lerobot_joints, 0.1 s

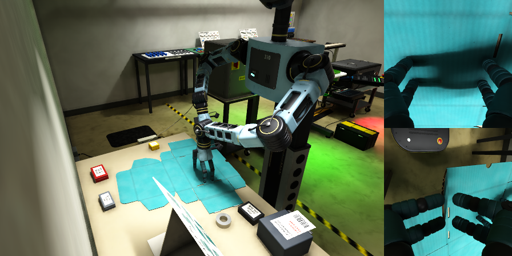R joints 32 71 -77 125 68 -44 -40, 291 -155 59, 1 47 -88, 1 88 47, 8, tips 19 -11 108, 19 13 109, -19 13 109, -19 -11 108. L joints 52 21 -88 88 54 -77 -21, 403 41 16, 1 0 -100, 1 100 0, 98, tips 19 56 131, 19 -58 131, -19 -55 131, -19 56 131. Torso joints 843. Base. Camera 774 840 689, -33 -83 -46, -93 37 -1
{"right_j1.pos": 32.4, "right_j2.pos": 70.8, "right_j3.pos": -77.4, "right_j4.pos": 125.1, "right_j5.pos": 67.9, "right_j6.pos": -44.3, "right_j7.pos": -39.7, "right_grip.pos": 7, "right_thumb_x.pos": 18.6, "right_thumb_y.pos": -11.2, "right_thumb_z.pos": 107.8, "right_index_x.pos": 18.6, "right_index_y.pos": 13.1, "right_index_z.pos": 109.2, "right_middle_x.pos": -18.6, "right_middle_y.pos": 13.1, "right_middle_z.pos": 109.2, "right_ring_x.pos": -18.6, "right_ring_y.pos": -11.4, "right_ring_z.pos": 108.2, "left_j1.pos": 51.6, "left_j2.pos": 21.2, "left_j3.pos": -87.5, "left_j4.pos": 87.5, "left_j5.pos": 54.1, "left_j6.pos": -77.4, "left_j7.pos": -21.0, "left_grip.pos": 88, "left_thumb_x.pos": 18.5, "left_thumb_y.pos": 56.0, "left_thumb_z.pos": 130.9, "left_index_x.pos": 18.6, "left_index_y.pos": -58.4, "left_index_z.pos": 130.7, "left_middle_x.pos": -18.6, "left_middle_y.pos": -55.4, "left_middle_z.pos": 131.2, "left_ring_x.pos": -18.6, "left_ring_y.pos": 55.9, "left_ring_z.pos": 131.0, "t1.pos": 842.8, "forward.pos": 0.0, "left.pos": 0.0, "turn_left.pos": 0.0}

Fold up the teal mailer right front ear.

{"right_j1.pos": 33.4, "right_j2.pos": 67.2, "right_j3.pos": -76.8, "right_j4.pos": 126.6, "right_j5.pos": 64.8, "right_j6.pos": -47.6, "right_j7.pos": -34.2, "right_grip.pos": 7, "right_thumb_x.pos": 18.6, "right_thumb_y.pos": -11.1, "right_thumb_z.pos": 108.2, "right_index_x.pos": 18.6, "right_index_y.pos": 13.4, "right_index_z.pos": 108.9, "right_middle_x.pos": -18.6, "right_middle_y.pos": 13.4, "right_middle_z.pos": 108.9, "right_ring_x.pos": -18.6, "right_ring_y.pos": -11.9, "right_ring_z.pos": 109.0, "left_j1.pos": 51.1, "left_j2.pos": 20.5, "left_j3.pos": -87.9, "left_j4.pos": 85.7, "left_j5.pos": 54.1, "left_j6.pos": -76.7, "left_j7.pos": -21.8, "left_grip.pos": 85, "left_thumb_x.pos": 18.6, "left_thumb_y.pos": 56.0, "left_thumb_z.pos": 131.5, "left_index_x.pos": 18.6, "left_index_y.pos": -56.0, "left_index_z.pos": 131.4, "left_middle_x.pos": -18.6, "left_middle_y.pos": -55.6, "left_middle_z.pos": 132.0, "left_ring_x.pos": -18.6, "left_ring_y.pos": 51.1, "left_ring_z.pos": 132.1, "t1.pos": 841.8, "forward.pos": 0.1, "left.pos": 0.0, "turn_left.pos": 0.0}
